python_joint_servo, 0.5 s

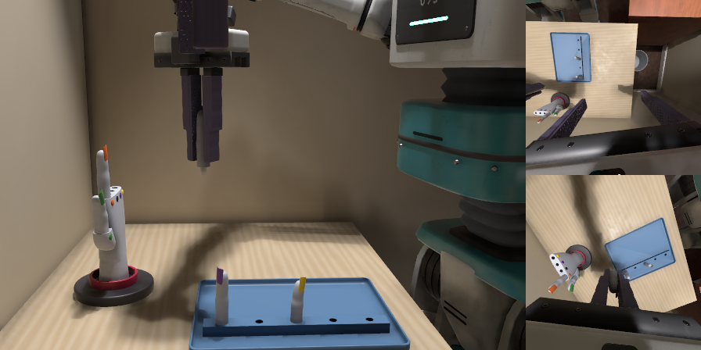R joints 109 19 -103 92 108 -82 22, 456 -51 235, -1 1 -100, -74 68 1, 17. L joints 111 40 -85 83 -75 110 -134, 490 236 377, 0 0 -100, 0 100 0, 128. Torso joints 391. Base. Camera 538 687 351, -22 -96 -20, -98 22 1
right.servo_j([1.896, 0.338, -1.806, 1.603, 1.885, -1.437, 0.381])
right.gripper.move(0.017)
left.servo_j([1.938, 0.699, -1.477, 1.450, -1.317, 1.925, -2.330])
left.gripper.move(0.128)
torso.move(0.391)
base.move(0.000, 0.000, 0.000)

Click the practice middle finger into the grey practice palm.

right.servo_j([1.849, 0.315, -1.748, 1.163, 1.850, -1.597, -0.405])
right.gripper.move(0.000)
left.servo_j([1.937, 0.699, -1.478, 1.449, -1.318, 1.924, -2.331])
